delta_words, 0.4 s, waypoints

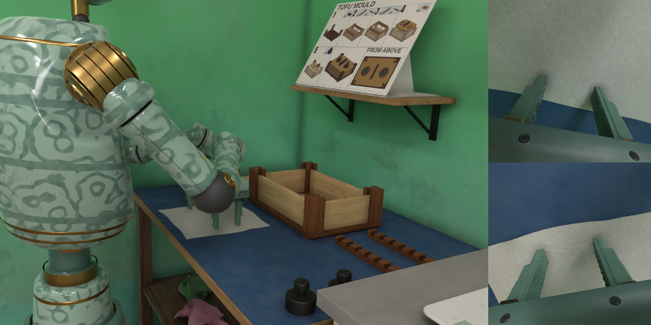R -36 466 1221, 0 100 0, -89 0 -45, 55. L -127 472 1396, 1 100 -1, -89 0 -46, 54. Base. Camera 1307, 1 23 97, 100 -2 0

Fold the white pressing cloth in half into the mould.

R left 1 down 9 tipaway 0 L down 4 away 1 tipaway 0 B500500500
